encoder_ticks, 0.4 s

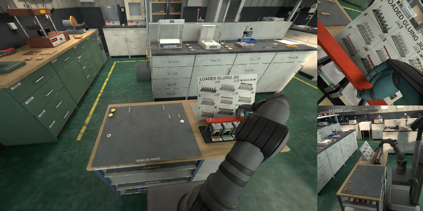R joints 46 30 -11 77 39 56 -75, 432 -372 129, -5 -7 -100, 100 4 -6, 23, tips 15 18 106, 18 54 106, 3 53 107. Torso joints 373. Base. Camera 23 149 632, 74 -8 -67, -10 -99 0
2570,2395,1924,2927,2490,2685,1192,23,15,18,106,18,54,106,3,53,107,373,0,0,2048

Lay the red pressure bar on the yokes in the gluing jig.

2570,2394,1925,2934,2491,2679,1187,17,15,19,106,18,53,106,3,53,106,373,0,0,2048
